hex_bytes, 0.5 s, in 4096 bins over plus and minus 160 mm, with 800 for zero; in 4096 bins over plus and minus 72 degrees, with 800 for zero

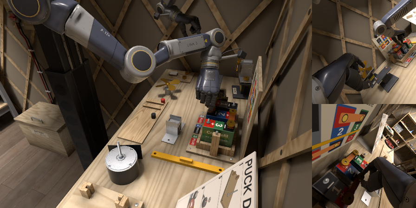R 174 444 602, -1 100 -1, -22 -1 -98, 4, tips 9 34 123, 16 61 124, 7 44 63, -10 42 57, -22 42 51. L 166 313 981, 36 85 -37, -59 52 61, 31, tips 15 -15 125, 15 -78 125, 6 -43 74, -10 -41 66, -22 -39 59. Base. Camera 574, -3 57 82, 100 5 0

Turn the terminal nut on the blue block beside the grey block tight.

8038038048047FF807F0E7547808187F18808228008008007FD8057F88008008007FC7FE804800800800AF0800800800800800800800800800800800800800800800800800800
